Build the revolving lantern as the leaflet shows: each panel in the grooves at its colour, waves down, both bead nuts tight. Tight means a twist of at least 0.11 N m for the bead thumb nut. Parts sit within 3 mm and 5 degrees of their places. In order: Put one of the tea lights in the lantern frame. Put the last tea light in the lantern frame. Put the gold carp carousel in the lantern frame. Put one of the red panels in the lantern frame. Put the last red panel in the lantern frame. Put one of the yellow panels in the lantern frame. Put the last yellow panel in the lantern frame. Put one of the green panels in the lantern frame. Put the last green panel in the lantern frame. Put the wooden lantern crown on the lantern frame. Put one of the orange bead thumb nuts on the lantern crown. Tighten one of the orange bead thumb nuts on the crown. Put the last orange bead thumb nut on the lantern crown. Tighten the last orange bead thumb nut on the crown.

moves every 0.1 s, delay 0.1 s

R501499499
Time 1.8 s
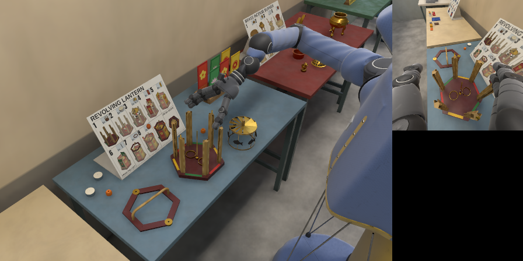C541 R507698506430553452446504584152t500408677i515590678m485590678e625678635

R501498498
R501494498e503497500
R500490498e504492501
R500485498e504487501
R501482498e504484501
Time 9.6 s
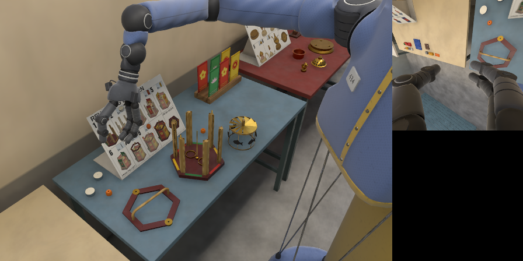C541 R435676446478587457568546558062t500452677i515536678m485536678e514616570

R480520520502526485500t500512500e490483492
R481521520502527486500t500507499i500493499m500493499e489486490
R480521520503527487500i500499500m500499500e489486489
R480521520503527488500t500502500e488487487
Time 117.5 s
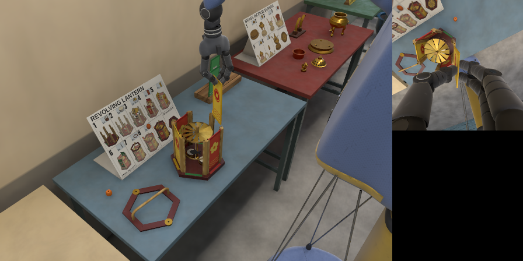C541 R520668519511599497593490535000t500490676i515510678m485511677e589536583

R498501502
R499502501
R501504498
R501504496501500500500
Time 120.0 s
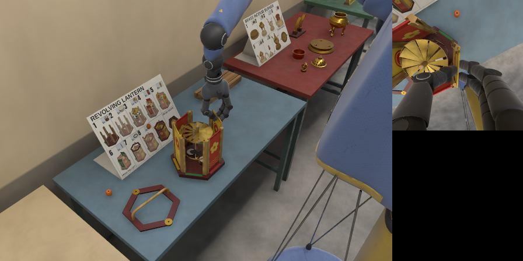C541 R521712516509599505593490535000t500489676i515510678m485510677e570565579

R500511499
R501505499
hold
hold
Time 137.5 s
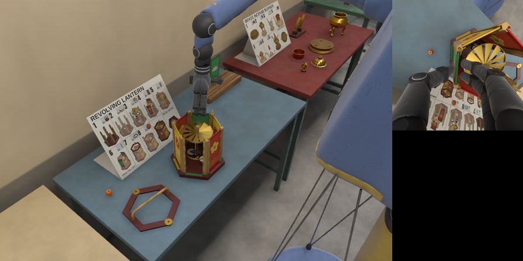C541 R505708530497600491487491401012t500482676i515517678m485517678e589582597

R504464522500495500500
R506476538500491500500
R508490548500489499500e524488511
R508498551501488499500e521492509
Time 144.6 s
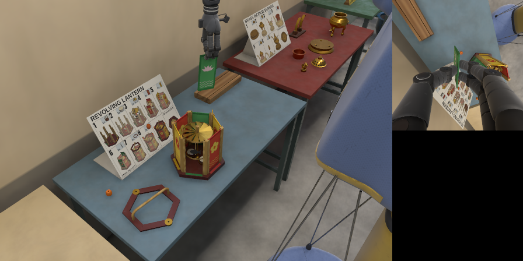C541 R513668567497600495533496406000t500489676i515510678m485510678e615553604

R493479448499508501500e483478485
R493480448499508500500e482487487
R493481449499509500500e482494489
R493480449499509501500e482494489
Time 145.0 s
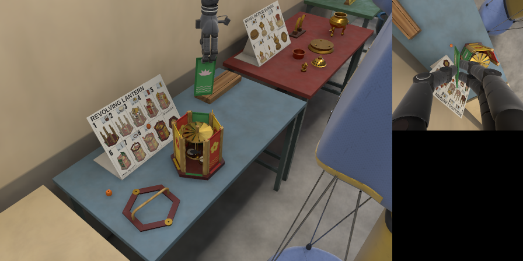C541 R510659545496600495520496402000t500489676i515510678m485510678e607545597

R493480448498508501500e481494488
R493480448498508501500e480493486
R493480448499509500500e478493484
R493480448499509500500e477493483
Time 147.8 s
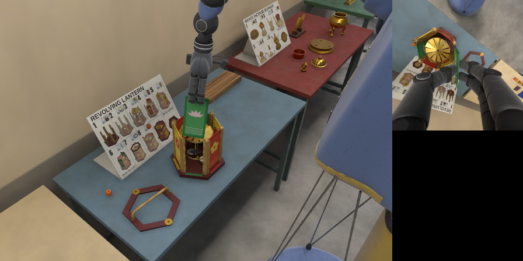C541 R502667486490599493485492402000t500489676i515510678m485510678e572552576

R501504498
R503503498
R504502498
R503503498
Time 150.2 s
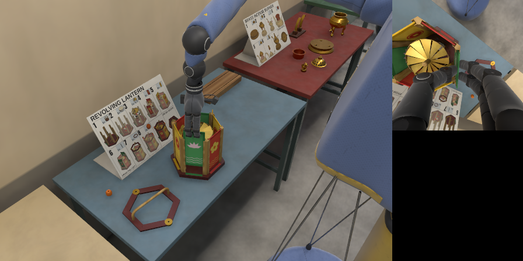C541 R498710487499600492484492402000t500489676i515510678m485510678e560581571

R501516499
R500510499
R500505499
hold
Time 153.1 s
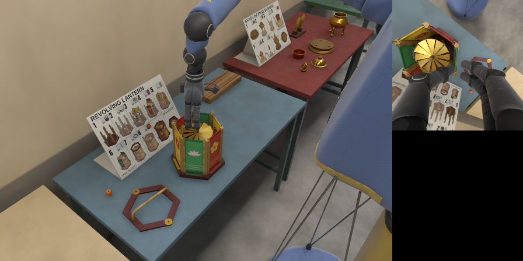C541 R498694487499600492484492402011t500482676i515516678m485516678e563570573

B498502502
B490509510
B480519520
B472527529
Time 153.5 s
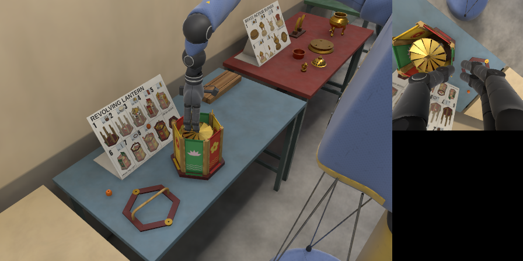C541 R497694478499600492487491401011t500482676i515516678m485516678e559570563

B464533536
B459538541
B457540543
B458539542
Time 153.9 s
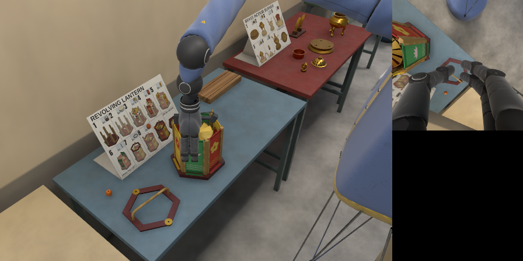C541 R496694434500600493500493400011t500482676i515516678m485516678e546570529

B461536539
B467530534
B475523525
B485514515
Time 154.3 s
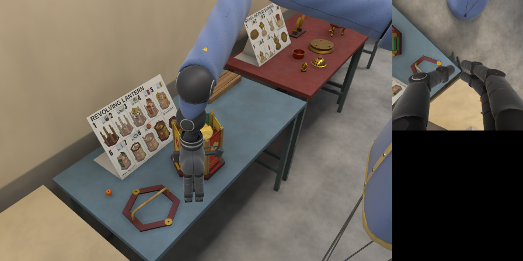C541 R498694400501600493510493401011t500482676i515516678m485516678e539570500

hold
hold
hold
hold
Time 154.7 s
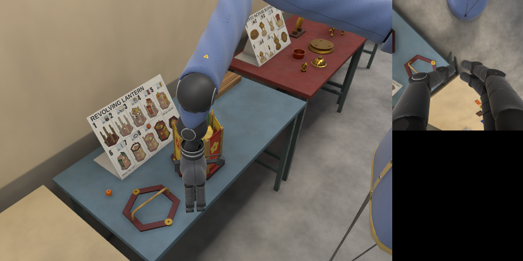C541 R498694399501600492510492401011t500482676i515516678m485516678e539570497

R503498495500500500500
R502498495
hold
hold
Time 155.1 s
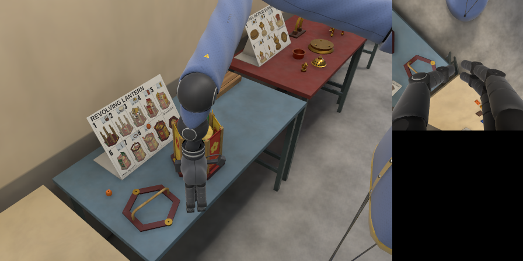C541 R499694397501600492510492401011t500482676i515516678m485516678e539570497

R496505505500498500500
R490511511501495501500t500499500i500501500m500501500
R483519518501492501500
R477526524501490501500t500498500i500502500m500502500
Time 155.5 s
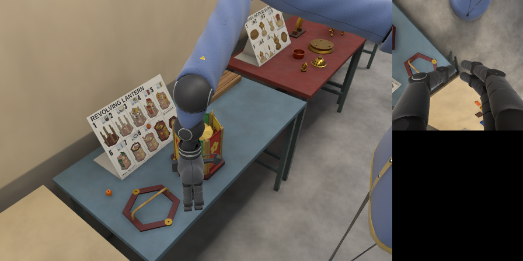C541 R495699403501600493518493402012t500482676i515517678m485517678e539572498

R474530529501488501500e500513504
R473530531502487502500t500498500i500502500m500502500e499510501
R473530531502487502500
R473531530502488502500t500498500i500502500m500502500
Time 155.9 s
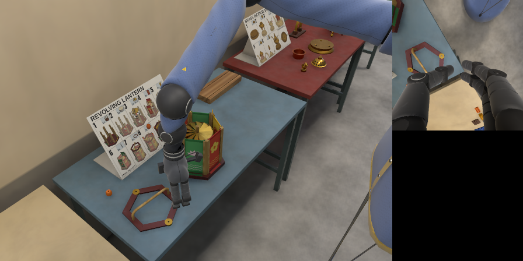C541 R482713417501600495536495407016t500480676i515519678m485519678e538578499

R473531530502488502500
R472531531502487502500t500498500i500502500m500502500e496514495
R472531531502487502500
R473530530502488501500t500498500i500502500m500502500
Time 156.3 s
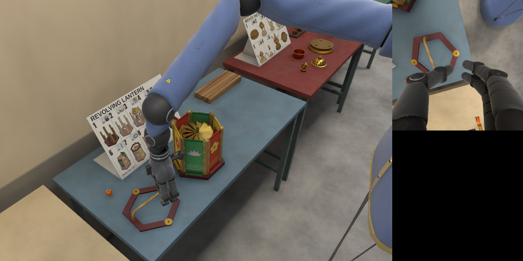C541 R470728431501600497554497416020t500478676i515521678m485521678e537584497

R474528528502488501500
R476526526501489502500
R482520520501492502500i500501500m500501500
R488513514502494502500
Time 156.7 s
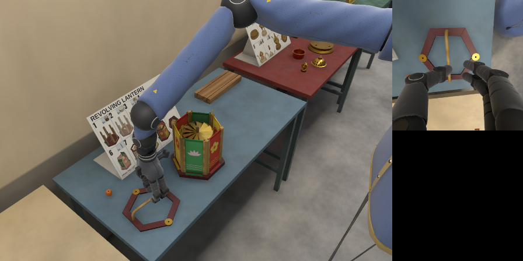C541 R459740443501600499567498425023t500477676i515522678m485522678e535592494

R493508508501496501500e499521501
R496504504501498501500e501519503
R498503503501499501500e498509498
R498501500
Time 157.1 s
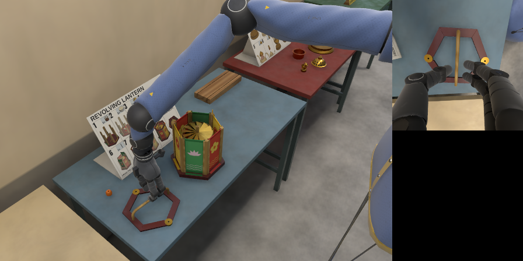C541 R457743446500600500570500429023t500476676i515522678m485522678e535596494

hold
hold
hold
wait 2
R501505499500499500500
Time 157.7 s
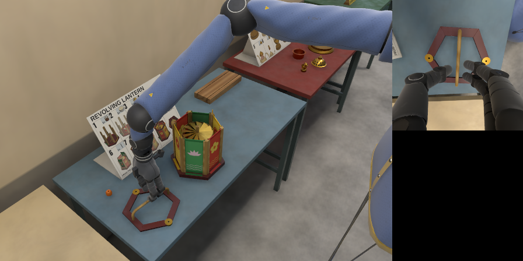C541 R456743446500600500570500429023t500476676i515522678m485522678e535596494

R501512499
R501517500500500499500
R501517500500500499500
R502515499
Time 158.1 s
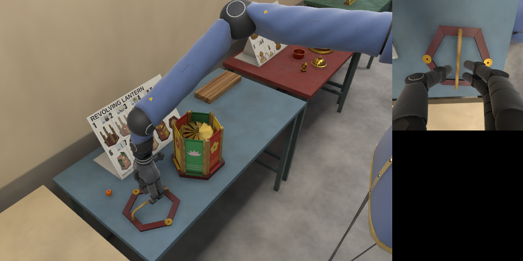C541 R456749446501600500570499429023t500476676i515522678m485522678e534602492

R501509499t500504500i500496500m500496500
R502504499t500505500i500495500m500495500
Ri500495500
Rt500505500i500495500m500495500
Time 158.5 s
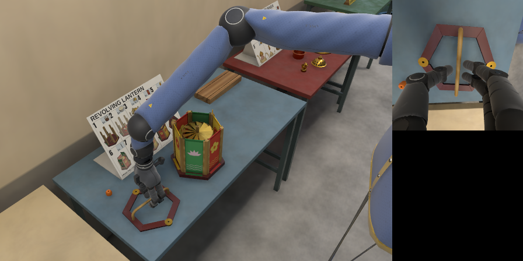C541 R457753447501600500571499429016t500480676i515519678m485519678e534604492

R500499498t500505500i500495500m500495500
Ri500495500m500495500
Rt500505500i500495500m500495500
Rt500502499i500498499m500498499
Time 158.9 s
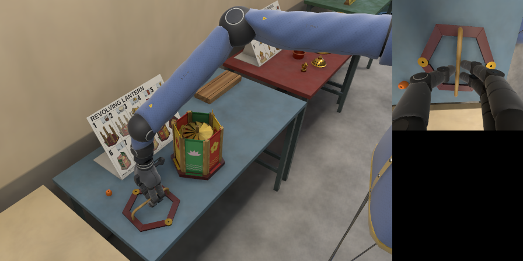C541 R457753446501600500571499429007t500485677i515514679m485514679e534604492

Rt500507497i500495498m500495498
Rt500511495i500491496m500491496
R501497499t500513494i500490496m500490496
R501489499i500489496m500489496
R500478499t500513495m500490496
R500465499e501477503
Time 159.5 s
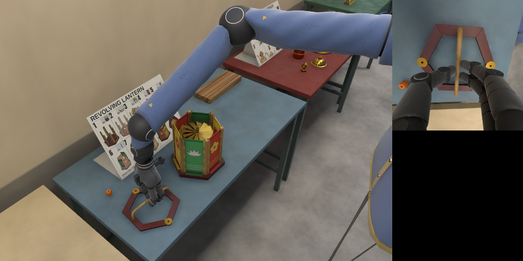C541 R457750446501600500571499429005t500486676i515513678m485513678e534601493

R500453500e501468506
R501447499
R501445499
R500444499
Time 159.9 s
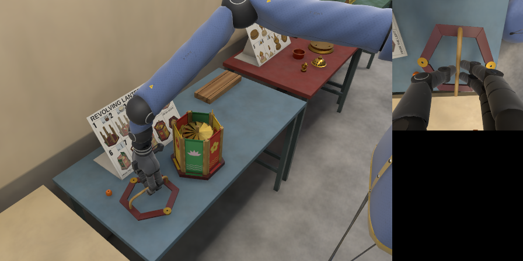C541 R457730446500600500571500429005t500486676i515513678m485513678e537585497

R501445501500501499500e506468505
R504445504500504499500e508468507
R508447509500507499500e512469512
R512450516500511499500e517472519
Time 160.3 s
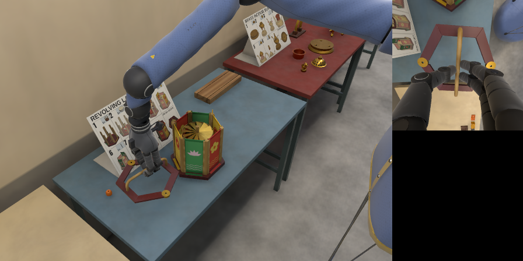C541 R458706448500600500568500426005t500486676i515513678m485513678e542569503

R518455523500516499500e521477525
R523462530500521499500
R526470535500524499500
R529479539500527499500
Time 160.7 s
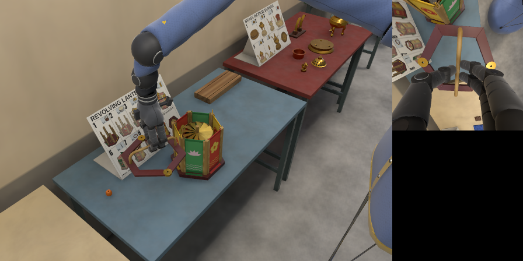C541 R466688460500600500546500411005t500486676i515513678m485513678e554561517

R530485541500529499500e531501537
R531490542500529499500e533502536
R532492542500529499500e534504535
R533493542501529499500e536504534
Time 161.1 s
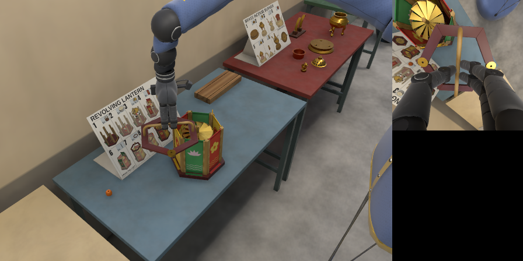C541 R480682479500600499504499400005t500486676i515513678m485513678e570561535

R532492542501529499500e536506532
R532492542500529499500e537503529
R530494541500529500500e536492523
R527503536500526500500e530495518
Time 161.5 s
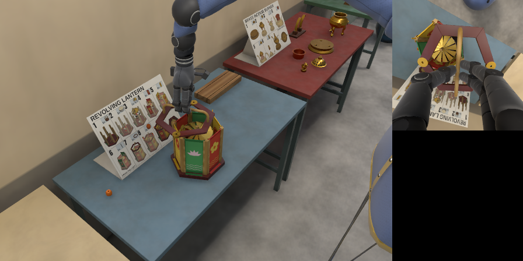C541 R494680498500600499459499409005t500486676i515513678m485513678e588559548

R523512528500521499500
R514519516501512499500
R504520505
R500514499
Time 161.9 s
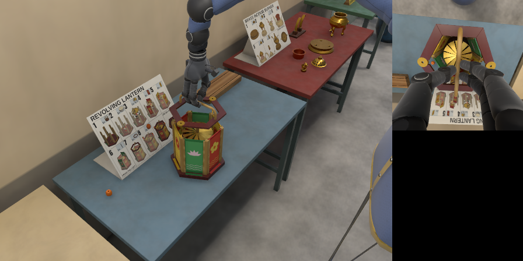C541 R502686509500600500437500422005t500486676i515513678m485513678e594564553

R501508498
R501504498
R501502499
R501500499
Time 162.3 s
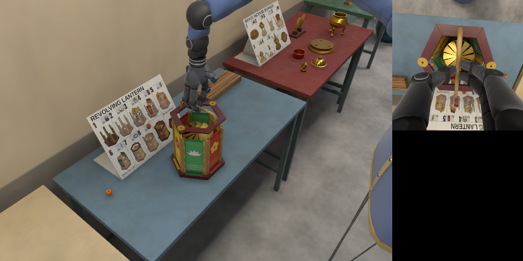C541 R502691509500600500437500422005t500486676i515513678m485513678e593565553

hold
hold
hold
hold
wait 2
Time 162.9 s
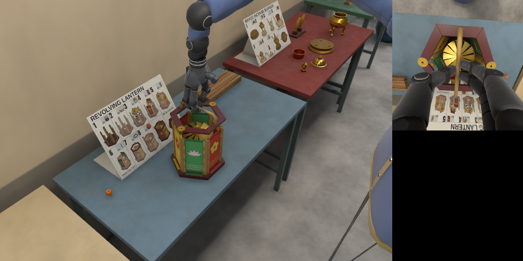C541 R502691509500600500438500422005t500486676i515513678m485513678e593566553

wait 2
R501500498499500500500
R501503497
R501504497
R500504496500500501500
R500503496
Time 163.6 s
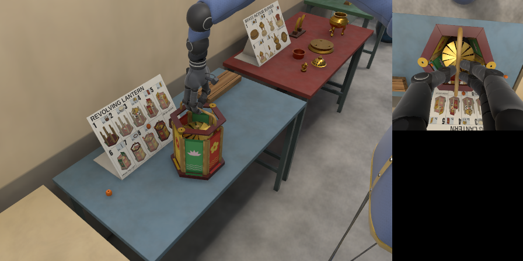C541 R502693509500600499438499422005t500486676i515513678m485513678e593567553

R501503497499501500500
R501503498e499503500
R500503499
R500501498
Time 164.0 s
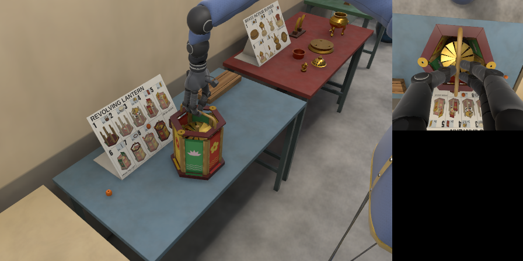C541 R502695508500600498437499422005t500486676i515513678m485513678e593568553

R501501498
R501502498
R501504499
R501504499
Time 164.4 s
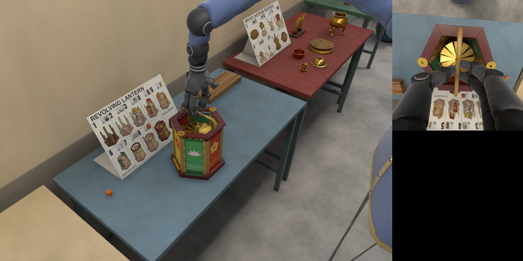C541 R502697508500600498437498422005t500486676i515513678m485513678e592569553

R501504499
R500504498
R500504498
R501503498
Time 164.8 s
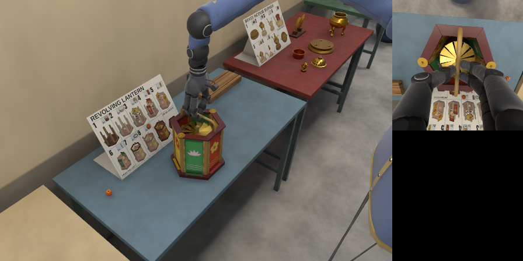C541 R502699508500600498437498422005t500486676i515513678m485513678e592571553

R501503499
R501498499
R501498498
hold
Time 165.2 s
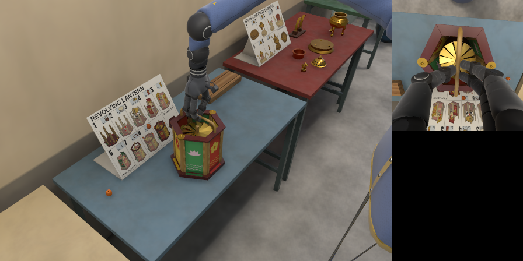C541 R502700508500600498437498422004t500486676i515513678m485513678e592571553

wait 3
Rt500511495i500490496m500491497
Rt500505498i500496499m500496499
Rt500499500i500501500m500501500
Rt500498500i500502500m500502500
Rt500497500i500503500m500503500
Rt500496500i500504500m500504500
Rt500493500i500506500m500506500
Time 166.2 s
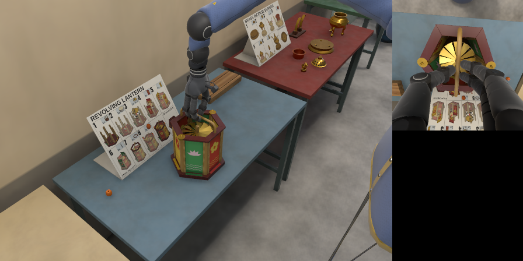C541 R502700508500600498437498422010t500483677i515516678m485516678e592571553

hold
hold
hold
hold
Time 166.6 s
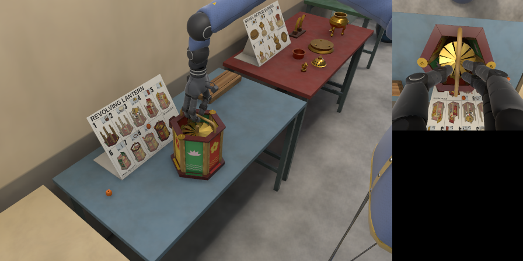C541 R502700508500600498437498422022t500477677i515521678m485521678e592571553

hold
R500489499
R500478499500499500500
R501466502501497500500
R503462509501493500500t500498500i500502500m500502500e510480501
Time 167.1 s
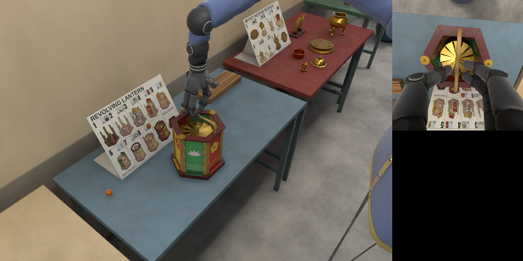C541 R502692509500600499439499421022t500477677i515521678m485521678e594567554

R504475525500483500500e514485504
R506494541500474500500t500497500i500503500m500503500e518494508
R507506548501470500500e516499508
R506508549501469500500t500497500i500503500m500503500e514500507
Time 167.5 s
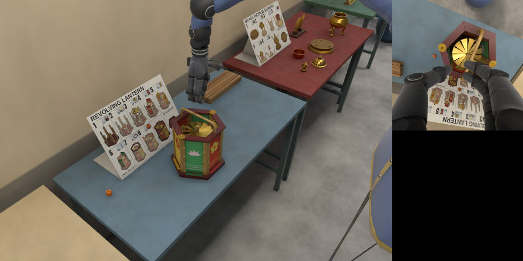C541 R504687525500600499470499405027t500474677i515524678m485524678e602562556

R506510547501468500500e512501506
R507512547502468501500t500497500i500503500m500503500e511508507
R506519544502470501500e510523510
R507529541501473500500t500498500i500503500m500502500e507531510
